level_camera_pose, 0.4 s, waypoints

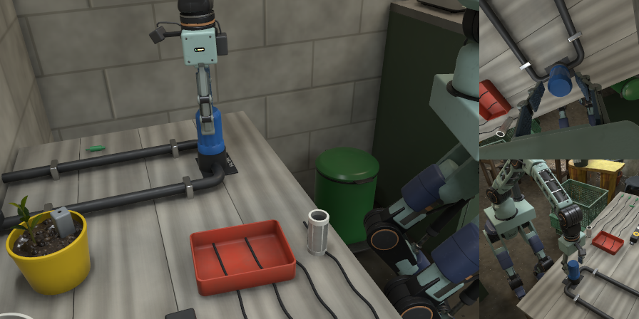R -83 374 810, 1 100 0, -6 0 100, 76. Base. Camera 497, -2 51 86, 100 5 0
R479593452501600500494500600076 B500500500

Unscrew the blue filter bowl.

R479596452500600500495500600076
